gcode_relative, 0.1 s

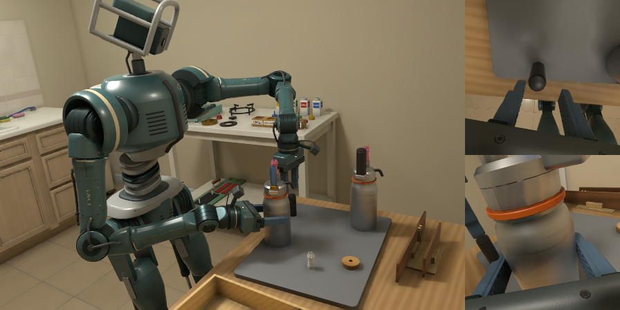R 449 34 104, 66 74 -16, 75 -66 0, 74. L 419 189 117, 0 -1 -100, -15 -99 1, 44. Base. Camera 909 -864 631, -52 79 -32, 85 53 -9

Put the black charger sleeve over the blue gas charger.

T1 G91 G1 X0.0 Y0.0 Z0.0 A0.0 B0.0 C0.0 S65.7
T2 G91 G1 X0.6 Y2.7 Z-8.1
